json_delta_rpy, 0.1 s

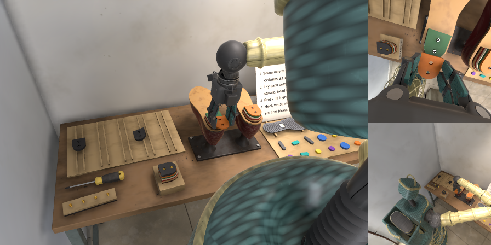R 557 -204 229, 0 0 -100, -15 -99 0, 50. Base. Camera 2 204 822, 66 -32 -67, -41 -91 3

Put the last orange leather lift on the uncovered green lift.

{"arm": {"position": {"x": 5.1, "y": -0.9, "z": -0.1}, "grip": 0.40}}
